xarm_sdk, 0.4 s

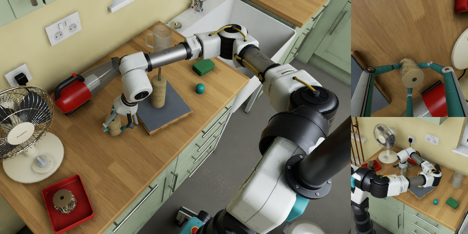R 569 -27 44, 32 15 -94, 85 39 35, 55, tips 0 -33 200, 30 17 200, -29 18 201. Camera 82 339 995, 28 -48 -83, -78 -61 9
arm.set_servo_cartesian([568.8, -27.3, 43.9, 159.5, -0.1, 114.8])
arm.set_gripper_position(267)
arm.move_thumb(0.0, -33.0, 200.3)
arm.move_index(29.8, 17.5, 199.9)
arm.move_middle(-29.0, 17.9, 200.6)

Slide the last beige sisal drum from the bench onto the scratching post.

arm.set_servo_cartesian([568.6, -27.4, 45.5, 159.5, -0.1, 114.8])
arm.set_gripper_position(187)
arm.move_thumb(0.0, -19.0, 196.3)
arm.move_index(12.2, 8.0, 194.4)
arm.move_middle(-10.8, 5.4, 194.6)
